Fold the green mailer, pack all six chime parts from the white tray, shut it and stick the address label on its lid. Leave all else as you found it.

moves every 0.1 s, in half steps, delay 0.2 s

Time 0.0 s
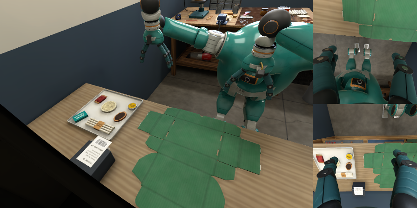C543 R492583412499600500591501458126t500425646i512574647m488574647e496560479 L579595363500600500409500542126t500575645i512426647m488426647e636565323

hold
B501498500
B502493499
B504487498
B506481496
B508475495
B509471495
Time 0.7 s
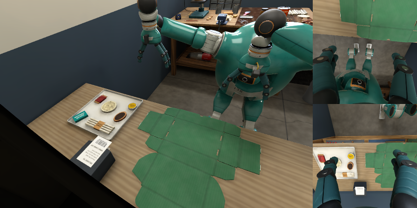C543 R488583414499600500590501457126t500425646i512574647m488574647e493560479 L575595364500600500409500542126t500575645i512426647m488426647e632565323

B510468495
B510467494
B511466494
B511467494
B510469495
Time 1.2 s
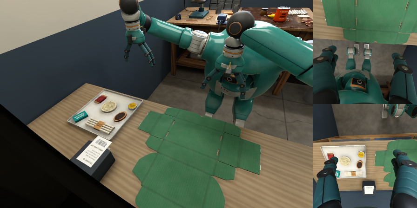C543 R469583419499600500589501455126t500425646i512574647m488574647e477560485 L555595368500600500410500544126t500575645i512426647m488426647e613565326

B508473495
B507477496
B505482497
B504488498
hold
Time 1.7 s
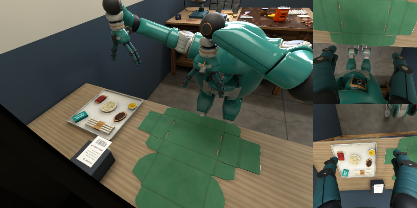C543 R453584424499600500589501454126t500425646i512574647m488574647e461560490 L538595371500600499411500546126t500575645i512426647m488426647e594565328

hold
hold
hold
hold
hold
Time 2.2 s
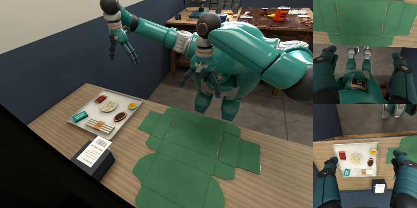C543 R451583425499600500589501453126t500425646i512574647m488574647e458560491 L536595372500600500411500546126t500575645i512426647m488426647e591565329

hold
hold
R500492500e502492501 L500492500e502492501
R502474501e502478501 L500474500e502476504
R502460501e500466500 L502458501499500502500e503460507
R500454500499500502500e502458501 L501454503e504454508
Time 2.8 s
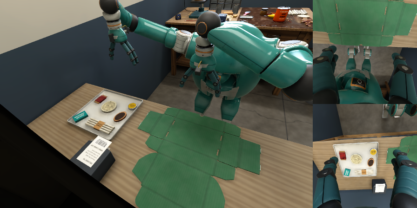C543 R451582425499600500589501453126t500425646i512574647m488574647e458559491 L536594372500600499411500546126t500575645i512426647m488426647e591564329

R500458500e502460501 L500458500e505456506
R498470499e502462501 L498470499e505464503
R498486499501500498500e502474501 L498488499501500498500e503480502
R498500499
R500502500
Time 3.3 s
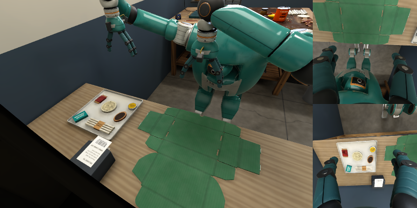C543 R451571425499600500589501453126t500425646i512574647m488574647e458548491 L536583372499600499411500546126t500575645i512426647m488426647e592553330

hold
hold
hold
hold
hold
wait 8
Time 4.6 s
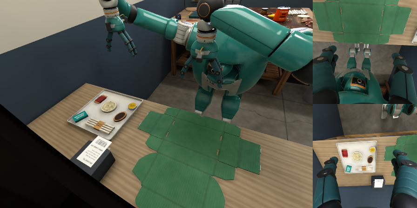C543 R451572425499600500589501453126t500425646i512574647m488574647e459547491 L536583372500600499411500546126t500575645i512426647m488426647e592552330

hold
R500502500500498500500
R500504500499496497500
R499506502499496497500
R497506501499494497500e497508501
R497508501499492497500e496512499
R500508500499492497500e497510501
R500510500498492496500e498512503
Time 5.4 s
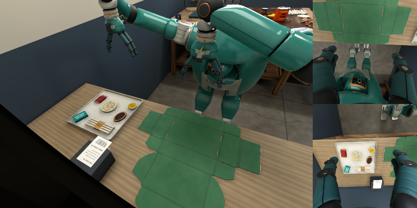C543 R451573425501600500590499457126t500425646i512574647m488574647e458548491 L536583372500600499411500546126t500575645i512426647m488426647e592552330

R500512500499490494500e498512503
R499514502499488494500e498512503
R498516499497488493500e498512503
R499516497496486492500e498514503
R499518497496484492500e496518499
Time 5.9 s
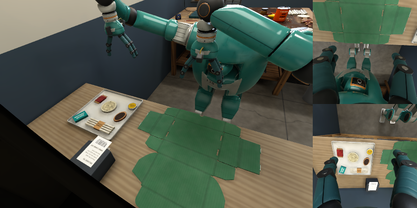C543 R450576425505600499594495465126t500425646i512574647m488574647e458551492 L536583372500600499411500546126t500575645i512426647m488426647e592552330

R499518497496484492500e496518499
R501520496496482492500e495516497
R503522492496482492500e493520495
R504524491494480491500e493522495
R505526489495478489500e493524495
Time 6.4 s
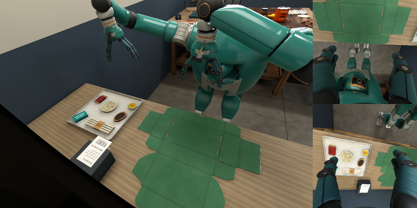C543 R451581424513599497597486480126t500425646i512574647m488574647e457556492 L536583372500600499411500546126t500575645i512426647m488426647e592552330

R506526487495476489500e491526489
R506524485492476490500e491526489
R508524481491476489500e492524490
R512526479491474489500e492524487
R513526477492472490500e489524478
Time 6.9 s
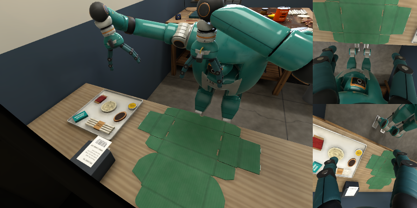C543 R452589420525597495597476505126t500425646i512574647m488574647e454564489 L536583372500600499411500546126t500575645i512426647m488426647e592552330

R513524475491470489500e488524475
R515524471491470489500e490522479
R518524471491470489500e489520473
R520522468490470490500e489522470
R521520466490470490500e488518468
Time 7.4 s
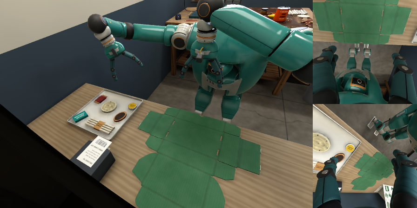C543 R456595414535594496590468531126t500425646i512574647m488574647e452568484 L536583372500600499411500546126t500575645i512426647m488426647e592552330

R522520464490470490500e490518466 Le498502499
R522520462490472490500e491520464
R521522459491476492500
R522522454493480493500
R523520450492484494500e493516454
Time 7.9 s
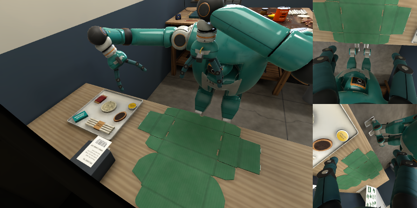C543 R462601404544590499573464558126t500425646i512574647m488574647e449573474 L536583372500600499411500546126t500575645i512426647m488426647e592553330

R523524445493488495500e495512455
R524524444497488498500e496510446
R527522443498488499500e497508444
R528518442499490502500e499500446
R532516444498490503500e501496440
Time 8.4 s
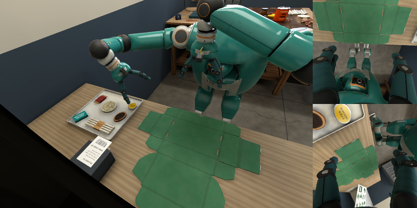C543 R469607390549587502561464570126t500425646i512574647m488574647e447578460 L536583372500600499411500546126t500575645i512426647m488426647e592552330

R530512446498490506500e503492443
R531510448499490509500e504484445
R531508451499490509500e507482444
R529506454499488509500e509478445
R525504457499488512500e510476451
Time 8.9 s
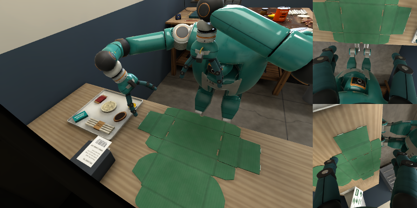C543 R477611375545589507555467577126t500425646i512574647m488574647e447576444 L536583372500600499411500546126t500575645i512426647m488426647e592552330

R523502460498490513500e511474452
R522500462498492513500e512472458
R518498466498492513500e513472460
R516498470500492514500e515468461
R512496472500492514500e514466469
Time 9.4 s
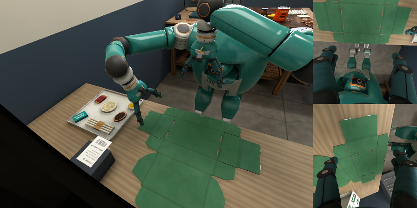C543 R484613363534594511550473582126t500425646i512574647m488574647e450569429 L536583372500600499411500546126t500575645i512426647m488426647e592552330

R510494475497494515500e514466473
R508494479497494515500e515468471
R505494479498494513500e514470476
R504492481499496512500e513474477
R503492485499496512500e513480482
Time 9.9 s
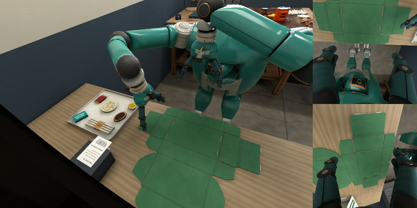C543 R487611355518598512547481586126t500425646i512574647m488574647e455559419 L536583372500600499411500546126t500575645i512426647m488426647e592552330

R501494488498496510500e512480486
R499494487499498509500e510478490 Le501498498
R500496490500498507500e510484490
R500496493498498506500e506488495
R498494496e504488498
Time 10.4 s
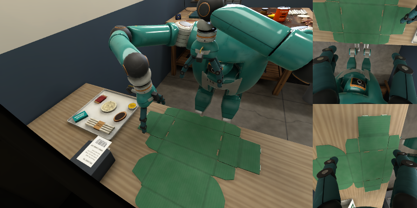C543 R487610351508599511546486588126t500425646i512574647m488574647e458553415 L536583372500600499411500546126t500575645i512426647m488426647e592552330

R499494497499500502500e503490499
R500500500501500503500e502498497
R500502500
hold
hold
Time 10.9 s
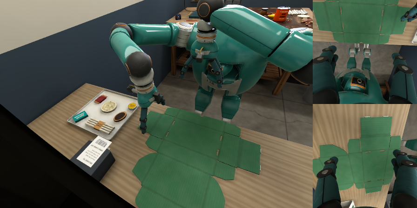C543 R487609350505599511545488588126t500425646i512574647m488574647e459552414 L536583372500600499411500546126t500575645i512426647m488426647e592553330

R500502500t500501500i500499500m500499500 L502504494500496500500t500499500i500501500m500501500
R498512496t500509500i500491500m500491500 L508526464501476498500t500491500i500509500m500509500e535486485
R494522491t500512500i500488500m500488500 L515548433502452497500t500488500i500512500m500512500e566470475
R495526489t500511500i500489500m500489500 L521556417502442497500t500489500i500511500m500511500e570474476
R495526489t500508499i500490499m500490499 L521560417502442494500t500491500i500511500m500511500e559498478
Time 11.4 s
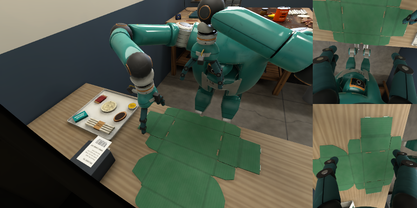C543 R486610350505599511545488588126t500427646i512571647m488571647e459552414 L536586369501600500408501539126t500573646i512428647m488428647e595552329

R494524488t500507500i500489500m500489500 L518558418501442496500t500493500i500511500m500511500
R492528490t500506500i500489500m500489500 L519558416501442496500t500494500i500511500m500511500
R495526489t500506500i500490500m500490500 L521558417501442496500t500494500i500511500m500511500
R497524491t500507500i500496500m500496500 L520558419501442496500t500494500i500504500m500504500
R494524491498500499500t500508500i500496500m500496500 L518558418502442497500t500493500i500504500m500504500
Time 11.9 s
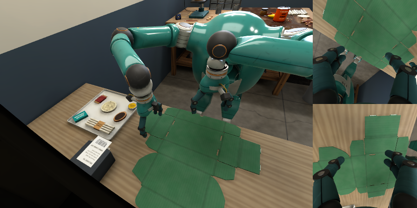C543 R485617347505599511545488588094t500442646i512553647m488553647e460556412 L542602346504600503401505484094t500558646i512447647m488447647e611552323

R492526490t500501500i500499500m500499500 L519558416501442496500t500497500i500500499m500500499
R494526488t500505501i500491500m500491500 L520558419501442496500t500495501i500508500m500508500
R495526489t500500499i500498500m500498500 L520558419501442496500t500500499i500502500m500502500
R496526492t500503500 L519558416501442496500t500498499
R494524491t500514498i500492499m500492499 L519554423501446496500t500486499i500509500m500509500
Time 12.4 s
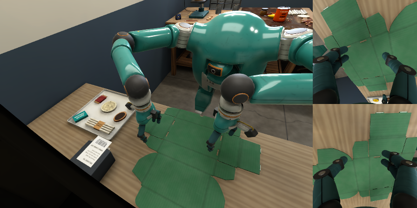C543 R483624344506599510545488588080t500449646i512546647m488546647e460560410 L547618323506600508425509434080t500551646i512453646m488453646e619561320

R496514495t500502500i500502500m500502500 L510534454499468497500t500497500i500498500m500498500
L503510485
R500500500 Lt500505500
hold
R501504498 L500504500500500500500i500499500m500499500
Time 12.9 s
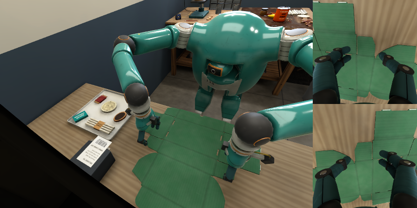C543 R482629342506599510545488588073t500454646i512544647m488544647e461562408 L551629307505599511455512412073t500545646i512456647m488456647e620567319

R497522498 L503526492500496500500
R495540497 L506548485500494500500
R496542495 L506550485
R498536496 L504540491500498500500
R500528500 L502532497
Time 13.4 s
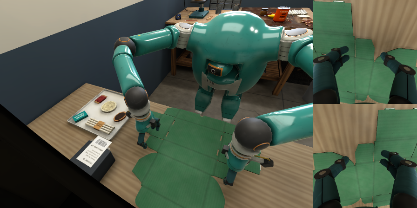C543 R482634342506599510545488588076t500453646i512546647m488546647e461565408 L551634306505599511457512411076t500547646i512454647m488454647e620570319

R499522502 L501526498
R500514500 L502524501
Lt500503501
hold
Lt500504501
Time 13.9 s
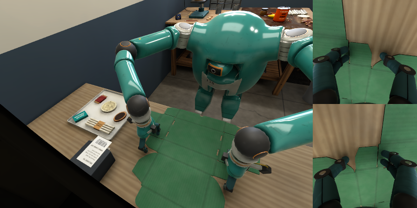C543 R482640342506599510545489588076t500453646i512546647m488546647e461568407 L551640304504600509458509410073t500545645i512454647m488454647e621572319

R499504497 Lt500505501
R499508497 Lt500506501
R498512499
R500512500 Lt500507501
R500512500
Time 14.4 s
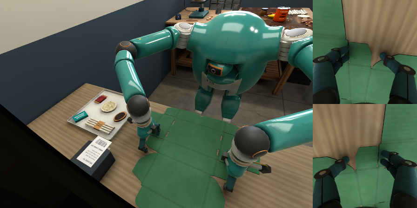C543 R481640342505599509545490589074t500454645i512546647m488546647e461568407 L551640304503600508458508410074t500545645i512454647m488454647e621572319

R500512500504498498500 Lt500507501
Rt500498500 Lt500508501
hold
R503512499 L501520503t500508501
R517510497t500498501 L493516514507502497500t500508501
R534508497504498498500 L481510528507504497500t500508501
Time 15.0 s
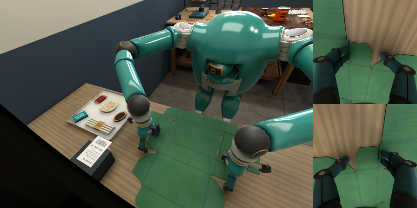C543 R482641342505600509545490589075t500454645i512546647m488546647e461568407 L552640304503600508458508410075t500546645i512454647m488454647e621572319

R542508502t500498501 L475506536508506496500e472498505
R539508510 L480502540507506497500
R536508522t500501501 L494502540506506499500t500498500
R530508533t500503501 L510502538t500495500
R527508538t500506501 L519502540504502498500t500493500
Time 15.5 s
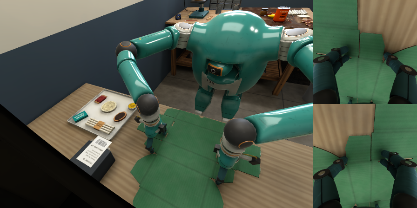C543 R489640342505600508545490589080t500448645i512546647m488546647e462568406 L547639312504600509456509411084t500555646i512454647m488454647e618571319

R526508540t500507500 L522502542t500493500
R526508540507500497500t500508500 L524502539504502498500t500493500
R524508539t500508500 L522502535t500494500
R516508526504500498500t500507500 L514502522503502499500t500494500
Rt500507500 L506502509
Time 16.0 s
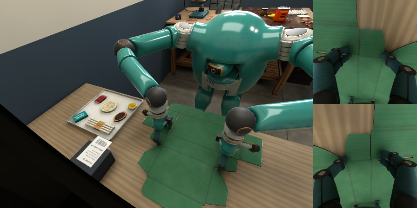C543 R496640351505599509545490589078t500450646i512546647m488546647e459567410 L553639322505599510454511412078t500549646i512454647m488454647e624571318

hold
hold
R492488490t500506498i500496497m500496497 L494474513501492506500t500496500i500504500m500504500
R484472474t500509492i500488487m500488487e510484485 L485450529501482513500i500505500m500505500
R472476449500500500500t500510487i500488485m500488485 L474460552500466522500
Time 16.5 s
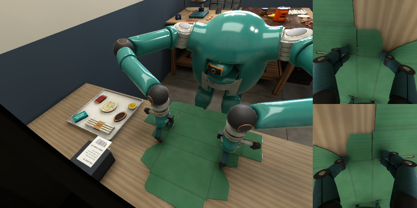C543 R497640353505599509545490589074t500454645i512546647m488546647e458566411 L554639324505599510455511412074t500545646i512454647m488454647e625570318

R463496431497500501500t500510490i500496497m500496497 L464486577500450532500t500492499i500506499m500506499
R459506423t500512496i500495501m500495501 L457500587501442537500t500499500i500501500m500501500
R459508423496500502500t500498500i500498496m500498496 L457502590501442540500t500501500
R460506424t500495499i500497493m500497493 L458502588503444538500
R461506427496500502500t500496496 L460502586502446536500e472558502
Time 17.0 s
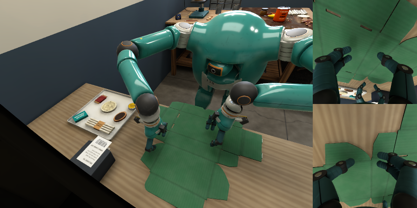C543 R487638335505600508545490589044t500471634i512532637m488532637e466567401 L543632345470595503497503400063t500540645i512460647m488460647e631570318

R464508436495500504500t500504498i500499500m500499500 L467506569501456530500
R469512447t500514495i500491498m500491498 L477514547501468523500
R481518465t500500499i500501500m500501500 L488524524502482511500
R493528483t500502499i500496497m500496497 L497532508
R497532493t500493500i500505500m500505500 L499534502
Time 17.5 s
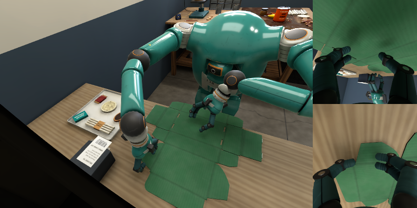C543 R479640320504600507545492589037t500473630i512528631m488528631e476571391 L535634360449586490530507405066t500542645i512459647m488459647e624582319

R501530498 L500534500499500502500
R500520500 L500522500
hold
Rt500497501i500503501
Rm500502501
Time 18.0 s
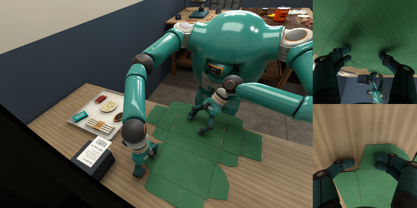C543 R478646319503600506545493589044t500469629i512530630m488530630e480575388 L534639361448584489532507405066t500542645i512459646m488459647e624588320

R501508503t500496502i500503501m500502501 Lt500501501
R504508512m500503501
R505506521i500503501
R507506525
R507506522i500502501
R506506516
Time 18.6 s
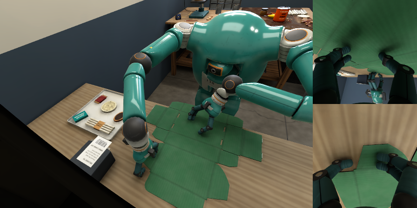C543 R479645320503600505545494589050t500465629i512532631m488532631e477574391 L534639361448584488532507405065t500542645i512459646m488459647e623588320

R505506513m500499500
R504496512t500501501
R503486509t500503501i500499500
R503474507t500506499 Lt500502501
R504464508i500498499
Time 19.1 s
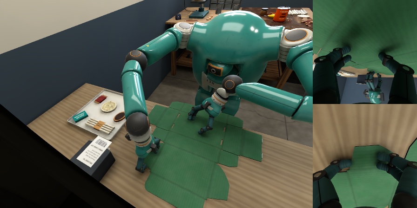C543 R480645324503600505545494589054t500462631i512534631m488533631e472573394 L534639361448585488532507405065t500542645i512459646m488459647e623588320

R506458512t500508497
R510452517t500509497 Li500500501
R515450525t500510497
R518452530t500512498
R523456538t500511498e480466525
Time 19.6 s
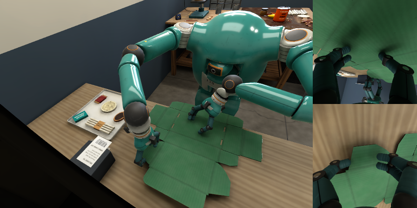C543 R481635326503600505546494589054t500460632i512532631m488532631e470567397 L535639361448585489531506405065t500542645i512459646m488459647e623588320

R515456537t500500499
R519460540t500496500
R518468537 Li500500501
R501498503 Lt500503501
R480532459
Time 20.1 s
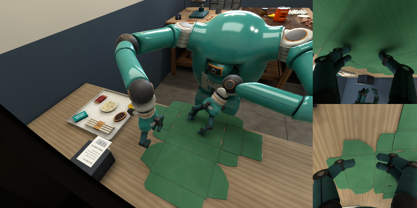C543 R486622336503600505545494589045t500469629i512532631m488532631e464559404 L535639361448585489531507405066t500542646i512459646m488459647e623588320

R472556439
R471560441501502498500
R471544458502524487500
R472520473501552474500
R474510485503562471500
